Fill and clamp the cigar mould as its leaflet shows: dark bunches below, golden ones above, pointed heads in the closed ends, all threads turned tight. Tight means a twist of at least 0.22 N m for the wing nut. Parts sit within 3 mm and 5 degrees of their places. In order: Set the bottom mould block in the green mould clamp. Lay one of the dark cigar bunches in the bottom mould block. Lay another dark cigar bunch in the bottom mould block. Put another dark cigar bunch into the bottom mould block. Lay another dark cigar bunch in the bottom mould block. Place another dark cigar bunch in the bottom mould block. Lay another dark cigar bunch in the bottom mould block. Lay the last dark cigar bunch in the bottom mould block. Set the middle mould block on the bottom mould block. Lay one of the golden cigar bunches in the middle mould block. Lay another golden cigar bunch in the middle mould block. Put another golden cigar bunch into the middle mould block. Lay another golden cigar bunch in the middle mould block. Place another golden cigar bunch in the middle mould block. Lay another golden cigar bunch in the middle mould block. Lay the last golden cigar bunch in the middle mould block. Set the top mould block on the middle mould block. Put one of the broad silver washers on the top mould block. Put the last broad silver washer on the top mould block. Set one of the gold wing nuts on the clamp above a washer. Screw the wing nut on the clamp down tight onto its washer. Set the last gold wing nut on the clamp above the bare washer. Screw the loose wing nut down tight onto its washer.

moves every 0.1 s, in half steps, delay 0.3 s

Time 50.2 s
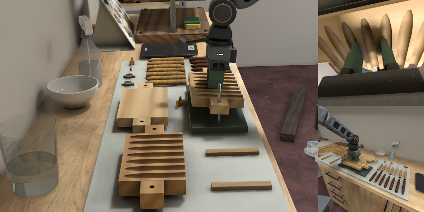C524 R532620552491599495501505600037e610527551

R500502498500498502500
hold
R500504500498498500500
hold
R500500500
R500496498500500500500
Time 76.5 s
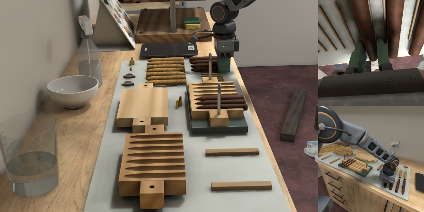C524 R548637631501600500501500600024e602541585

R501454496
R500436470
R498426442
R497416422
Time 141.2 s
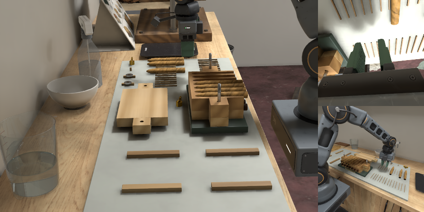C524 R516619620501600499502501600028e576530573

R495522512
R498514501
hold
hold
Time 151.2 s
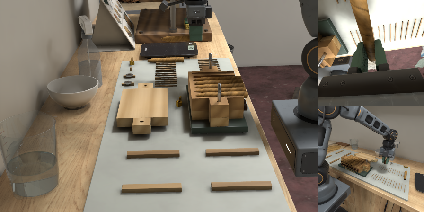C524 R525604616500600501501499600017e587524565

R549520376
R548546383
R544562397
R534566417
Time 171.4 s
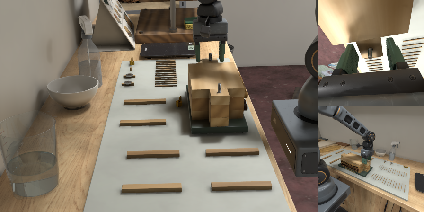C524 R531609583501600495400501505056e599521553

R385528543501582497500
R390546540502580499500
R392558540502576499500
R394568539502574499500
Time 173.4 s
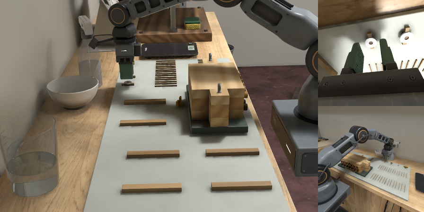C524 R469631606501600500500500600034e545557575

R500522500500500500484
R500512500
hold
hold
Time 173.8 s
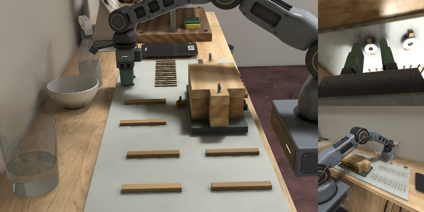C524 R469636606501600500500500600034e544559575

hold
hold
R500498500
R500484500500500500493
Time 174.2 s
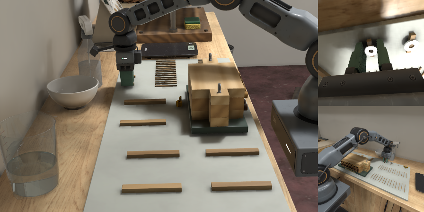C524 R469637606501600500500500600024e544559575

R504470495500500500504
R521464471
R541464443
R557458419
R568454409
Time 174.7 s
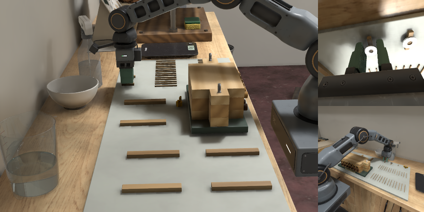C524 R470634606501600500500500600023e544558575

R573452402
R572452400499502498500
R571452401
R572454400
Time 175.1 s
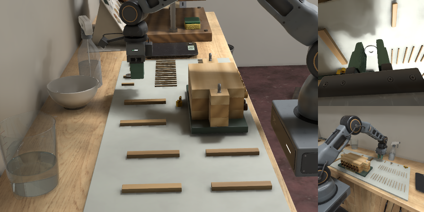C524 R480626591500600500500500600023e555542566

R574456399
R574458399
R574462399
R575466396
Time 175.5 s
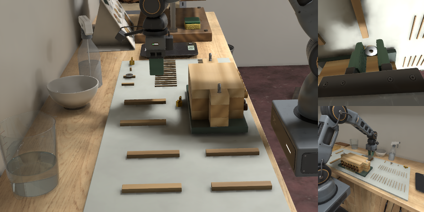C524 R495616571500600501501499600023e571529556

R577472395
R577478395
R574482399
R567486407
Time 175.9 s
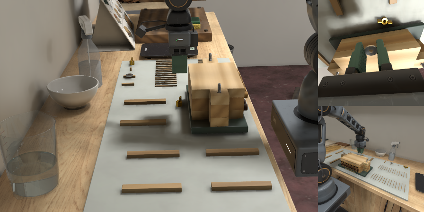C524 R510608550500600501501499600023e588522549

R556496424
R541504443
R521510467
R507512487
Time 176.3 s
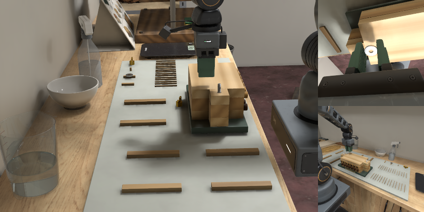C524 R526604529500600501501499600023e602520548

R501510497
R500504500
hold
hold
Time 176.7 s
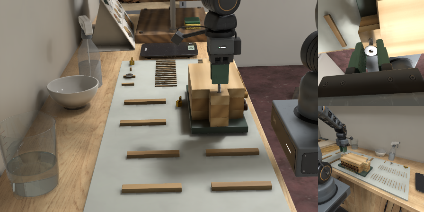C524 R531605521501600500501500600023e604520548

R498500501501500502500
R498504501
R500508500
R500510500
R500510500
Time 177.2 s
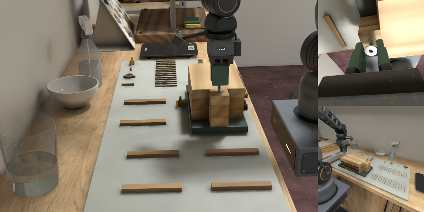C524 R531606521500600500501500600023e604520548

R500510500
R500510500
R500510500
R500510500
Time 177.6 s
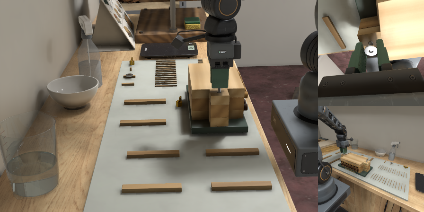C524 R531608521500600501501499600023e603520548

R500510500
R500510500
R500510500
R500508500
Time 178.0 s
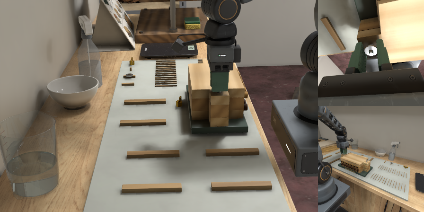C524 R531610521500600501501499600023e602520548

hold
hold
R500500500
hold
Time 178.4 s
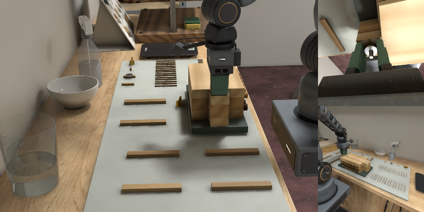C524 R531612521500600501501499600023e601520547

hold
hold
R500500500500500500511
hold
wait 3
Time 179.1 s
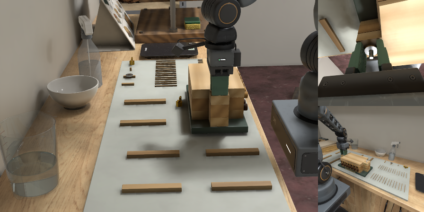C524 R531612521500600501501499600023e601520547

hold
R500488500
R500468500
R490454516
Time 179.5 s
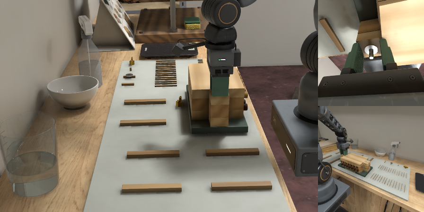C524 R531612521500600501501499600034e601520547

R474450545
R453460576
R440478598
R433492611
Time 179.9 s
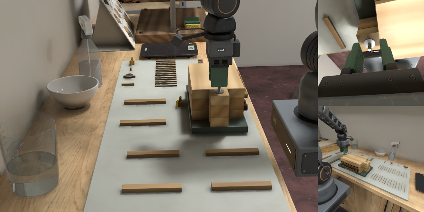C524 R530605523500600501501499600034e603520548

R432500613
R430508614
R432516613
R432524613
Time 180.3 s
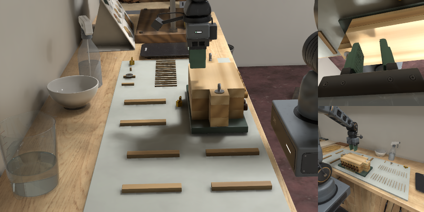C524 R517601544500600500501500600034e599521548

R432530613
R435536610
R434542608
R435548605
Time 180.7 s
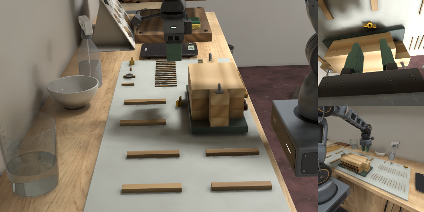C524 R504604567501600500501500600034e584523553

R435550605
R436550607
R436550607
R437548604
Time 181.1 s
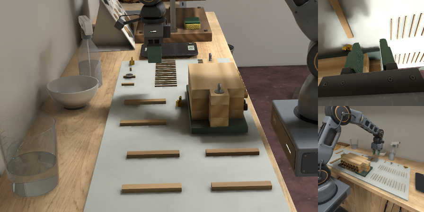C524 R490613589501600500501500600034e568532562

R438546599
R445542586
R457536569
R472528546
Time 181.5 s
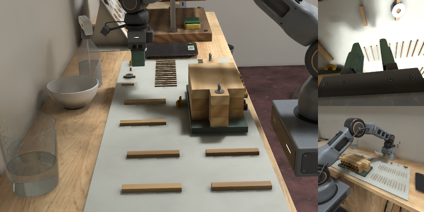C524 R477623611501600500501500600034e553547574

R486524521
R496516505
R498508501
hold
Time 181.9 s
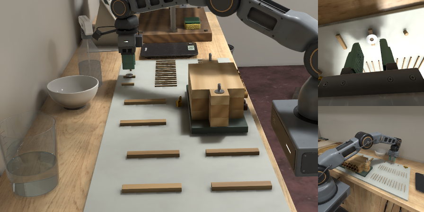C524 R470629624501600500501500600034e544565583

hold
hold
R499514498
R500528500
R502532499
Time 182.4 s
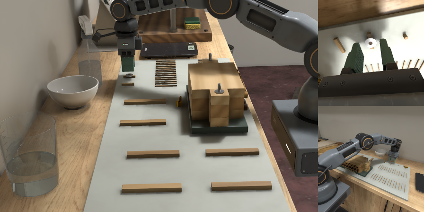C524 R469631624500600500501500600034e543567584

R500524500500500500483
R500514500
hold
hold
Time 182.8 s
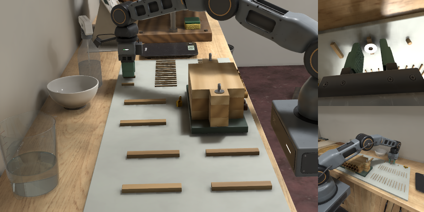C524 R470636624500600500501500600034e543568584

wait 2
R500496500500500500493
R500484500500500500504
R504468495
R527460482
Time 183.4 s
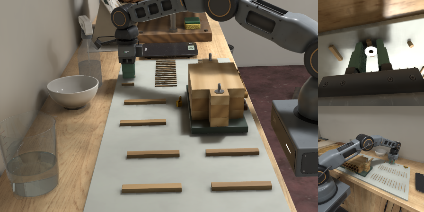C524 R469637624500600500501500600023e542569584

R554456465
R578448451
R589440441
R596438437
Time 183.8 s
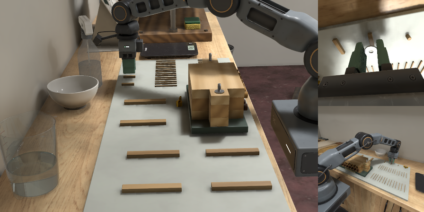C524 R471632622500600500501500600023e545563583

R598438436
R598442436
R598446436
R600452435
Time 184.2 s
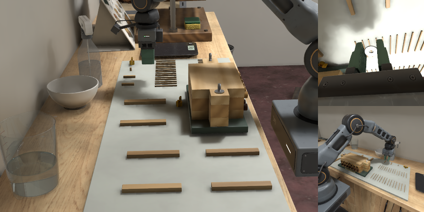C524 R489620611500600501501499600023e560540574

R601458435
R600468435
R592478439
R576490450
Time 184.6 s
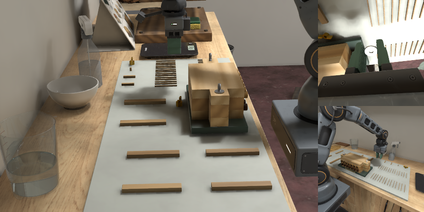C524 R509609598500600501501499600023e580526563

R557500462
R530508480
R510512493
R500510500
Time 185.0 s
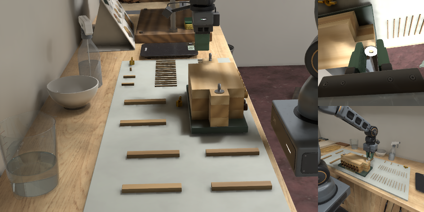C524 R528604586500600501501499600023e599521552

hold
hold
hold
R500500500
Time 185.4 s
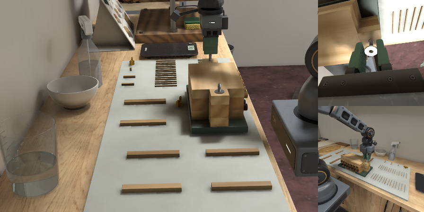C524 R532606584500600500501500600023e602520551

R500504500
R500508500
R500510500
R500510500
R500510500
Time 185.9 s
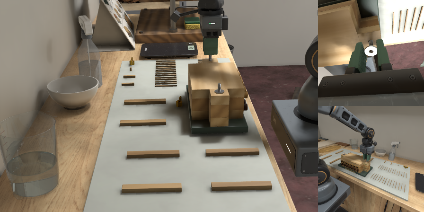C524 R532606584500600500501500600023e602520551

R500510500
R500510500
R500510500
R500510500
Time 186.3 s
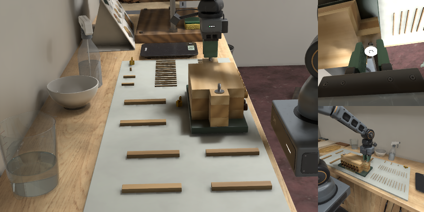C524 R532609584500600500501500600023e601520551

R500510500
R500510500
R500508500
hold
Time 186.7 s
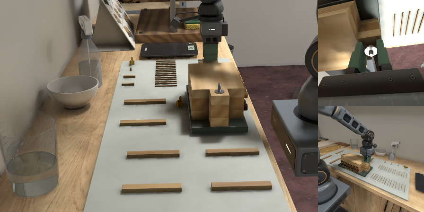C524 R532611584500600500501500600023e600520552

hold
hold
R500500500500500500511
hold
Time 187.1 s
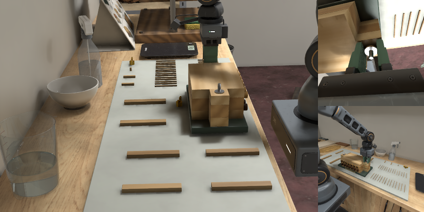C524 R532612584500600500501500600023e600521552

hold
hold
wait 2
R500490500
R500468500
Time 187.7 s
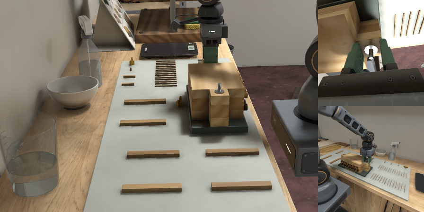C524 R532612584500600500501500600034e600521552

R488454515499500503500
R466450542499500507500
R443458569500500509522
R431462585499500512500
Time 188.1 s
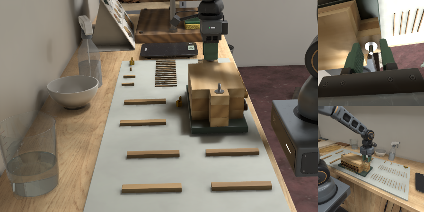C524 R532608584500600500501500600034e601520552

R424470593500500513500
R421482597501500515500
R420498597501500515500
R420512597501498515500
